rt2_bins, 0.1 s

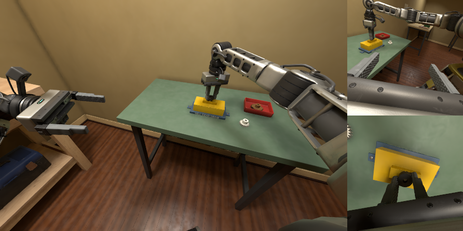R 583 -352 89, 0 0 -100, 10 99 0, 29. L 429 110 215, -21 -97 -15, -97 22 -5, 110. Camera 121 -24 423, 73 -21 -65, -28 -96 0

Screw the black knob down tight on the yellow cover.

0 128 128 128 128 128 129 254 128 128 128 128 128 128 0
